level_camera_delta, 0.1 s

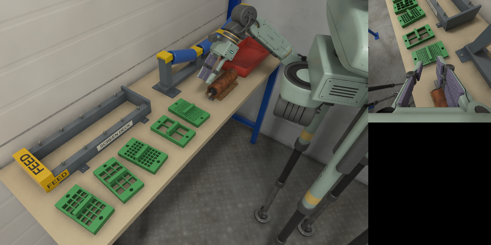R 88 545 783, -49 78 -39, -49 12 86, 32. Base. Camera 682, 0 71 71, 100 -1 0

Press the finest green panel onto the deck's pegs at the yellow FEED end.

R488512493500484509500 B500500500
